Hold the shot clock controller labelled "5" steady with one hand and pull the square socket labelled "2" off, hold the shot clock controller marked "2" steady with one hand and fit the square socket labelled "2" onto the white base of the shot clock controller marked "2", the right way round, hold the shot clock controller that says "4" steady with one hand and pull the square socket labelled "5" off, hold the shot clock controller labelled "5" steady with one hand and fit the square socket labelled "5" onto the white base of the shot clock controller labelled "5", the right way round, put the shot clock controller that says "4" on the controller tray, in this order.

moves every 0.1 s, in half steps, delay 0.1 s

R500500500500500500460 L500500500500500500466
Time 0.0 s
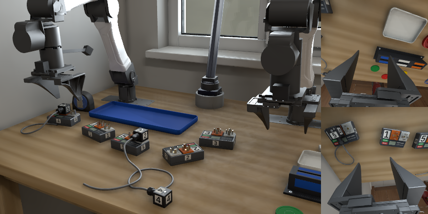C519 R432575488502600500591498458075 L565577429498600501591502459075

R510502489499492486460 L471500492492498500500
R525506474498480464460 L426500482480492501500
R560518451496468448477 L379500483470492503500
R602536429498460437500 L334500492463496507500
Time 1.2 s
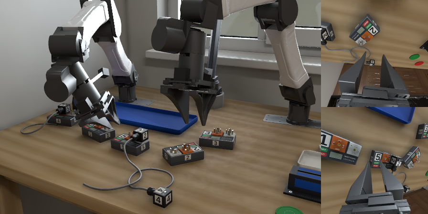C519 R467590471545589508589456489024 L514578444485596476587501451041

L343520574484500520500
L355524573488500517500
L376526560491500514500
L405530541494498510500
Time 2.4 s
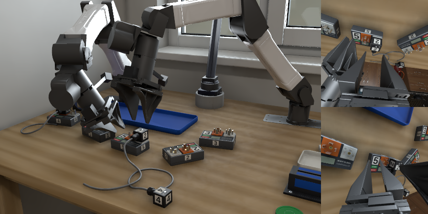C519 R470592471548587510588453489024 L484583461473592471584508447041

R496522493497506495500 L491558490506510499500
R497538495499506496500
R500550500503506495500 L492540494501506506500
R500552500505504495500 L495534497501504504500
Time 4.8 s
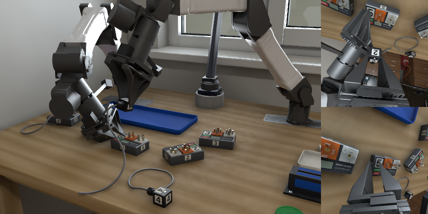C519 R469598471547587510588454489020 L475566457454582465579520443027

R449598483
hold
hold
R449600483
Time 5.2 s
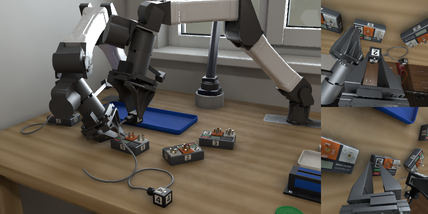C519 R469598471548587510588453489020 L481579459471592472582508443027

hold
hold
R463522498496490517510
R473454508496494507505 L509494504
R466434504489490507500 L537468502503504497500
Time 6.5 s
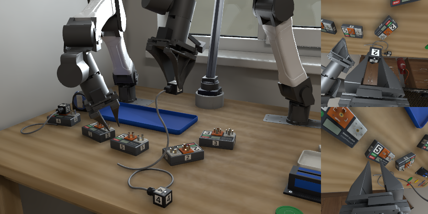C519 R468588465535594494589469533025 L508558457471593477575507434027

R534458443420408545500 L477530333496568509500
R537454438419410548500 L455560326489564515500
R543448439417410548500 L452578337485558516500
R551444439415412551500 L447574389484548518500
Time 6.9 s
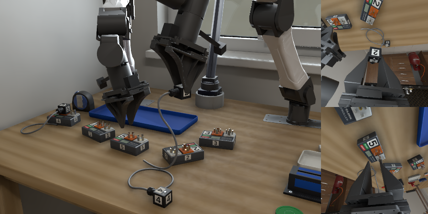C519 R476586463525595479569497572025 L509557434462591481558507419027

R558442439413414551500 L438556447480536521500
R564436442411416552500 L438548515484524518500
R573432442409418550500 L450552567491512512500
R580432446409422548500 L465536598492506510500
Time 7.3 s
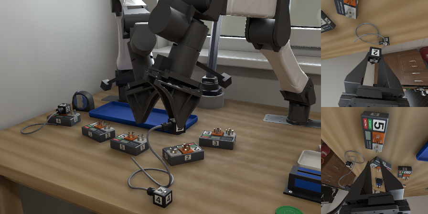C519 R486583460521589459532533589025 L505572422458590485544506411027

R587444449412428545500 L476516600493504512500
R582494456428438542500 L490504578491500512500
R571544463447448537500 L499500549490496511500
R547568464464464529500 L497494521
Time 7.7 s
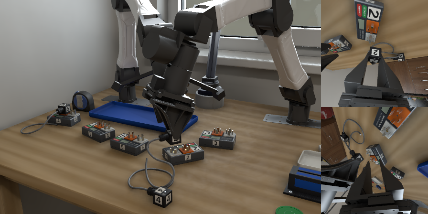C519 R498582458524577440491563577025 L504583440460591492539508408027

R524576462479478523500 L493488504490494509500
R509560469
L486474493
R500508482
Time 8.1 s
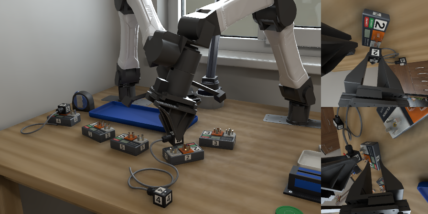C519 R504593455525573437473568568025 L506586443460591491540508409027

hold
R498506490495502503500 L491476498494500508500
R499500480492506500500 L487478499493506512500
R502494467488512494500 L485480497493512514500
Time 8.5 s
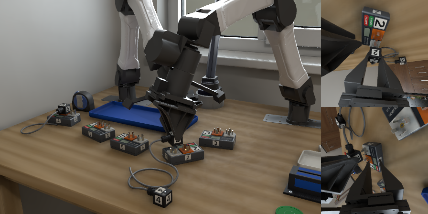C519 R505592453526571434472571565025 L505585443460591490540508409027

R500510473491514496500 L485486497
R496528484495512497500 L487492499497512513500
R494534491498510499500 L490502500498508509500
R495538495498506500500 L492514502499506506500
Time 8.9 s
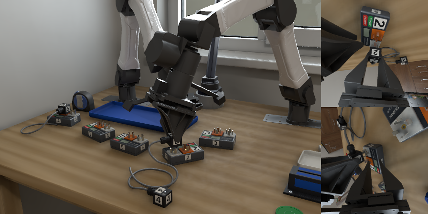C519 R505593452524569432475572565025 L505586442459591491538508408027

R496542499 L494524501501504504500
R495548503502502501500 L496530501500502502500
R494546508 L496530501502502500500
R493546512507502503500 L497530503
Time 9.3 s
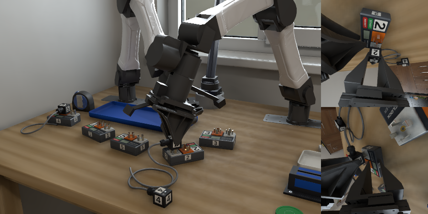C519 R505596451524568431475573564025 L505589443458590491537508407027

R483570543525500509500 L497528503
R472598574542498513500
R468604581546498514500
R468604583546498514500
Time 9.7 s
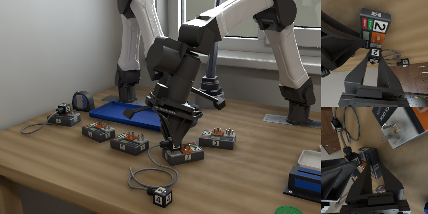C519 R505598451524569432475572565025 L505590443458590491537508407027

hold
R470602581546498514500
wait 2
R465616595553498516489 L517550510510500489500
R461630606559500517500 L536578522515498478500
R460632608562500518500 L555606534523498468500
R458638610564500518497 L576628552531498456500
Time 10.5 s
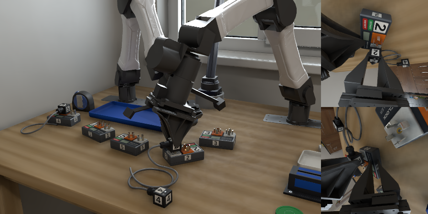C519 R505598451524569432475572565015 L505590443458590491537508407027

R458636610 L600642569539498446500
L622660584544498434500
L625664588546498434500
L619656585545498436500
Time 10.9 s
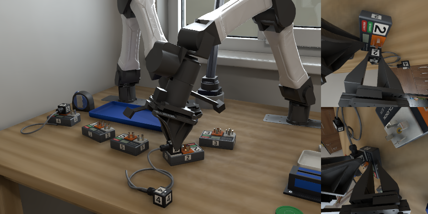C519 R505598451524570432475572565014 L505591442459591491537508408027

L584620562533498455500
L545572535519498475500
L508504508505498497500
R460634608 L483442488493498516500
R463622595555500516500 L473420482489498521500
R468608583550500513500 L468410479485500524500
R470606581548500513500 L468412479485500524500
L469412481
hold
R500500500500500500500 L500500500500500500500
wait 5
L500498500
L500500500500500500500
hold
hold
hold
R499504502502500500500
R500502500500500500500
hold
hold
R485558542526500506500
R473604578546500512500
R471614585551500515500
R471614587551500515500
R469614585551500515500
hold
L498494499499500502500
L486464491494500510500
L476434483488500517500
L468418479485500522500
L465410475483500524500
L465408475482500527500
hold
hold
R471612585551500515512 L465410475481500525514
hold
R470610583
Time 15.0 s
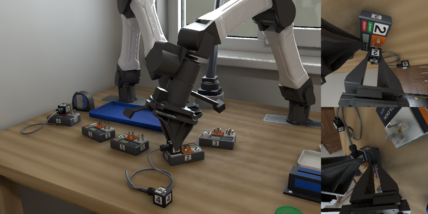C519 R505598451524569432475572564015 L505591442458590491537508407030

L468422479485500522500
R474590572542500511500 L480444486489500515500
R487522540522500505500 L502466501500500500500
R497450513504502499500 L522472515508500490500
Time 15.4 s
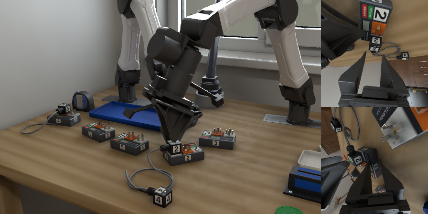C519 R504599452524570433475571566025 L502585441453587487537506407041

R491424514502504500500 L522458515
R484416528505508503540 L515448511504500493500
R473424568510510508540 L510456508
R453446616520512514540
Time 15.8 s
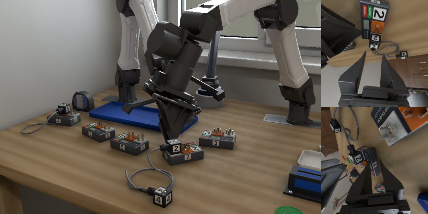C519 R503595454523573435474569568029 L504581441455589489537507407041

R422466652528516522523 L507480504
R386486670535520529500 L507488504501500498500
R350498656541524536500
R328494633542526539500 L502486501
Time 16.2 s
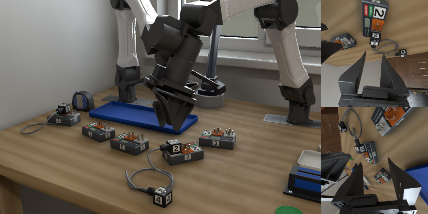C519 R498584468518576437473565571065 L504579442456589489537507407041

R315480607539530536500
R312470591538532530500
R322476589540532521500
R333482586544530512500
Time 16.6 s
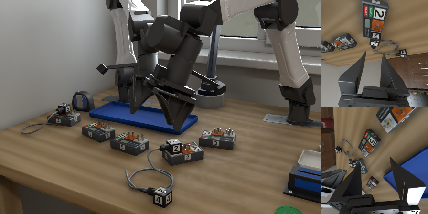C519 R474581482499586448478550584075 L504579442456589489537507407041

R345492585546532506500
R353502590551532496500
R359510601551534488500
R361516608551538480500
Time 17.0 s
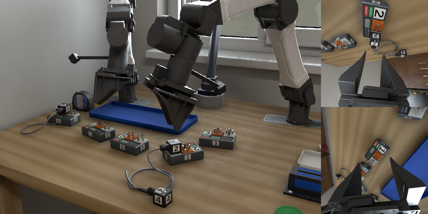C519 R448580492484593466496533594075 L504579442456589489537507407041

R363524610545548471500
R376530601537556465500
R430546572530550462500
R494562536524536464500
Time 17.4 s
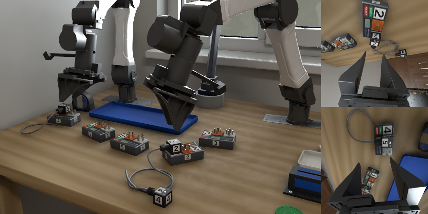C519 R423582507486598490526514595075 L504579442456589489537507407041

R549568507518514471500
R573562489510500479500
R565544487
R546534495
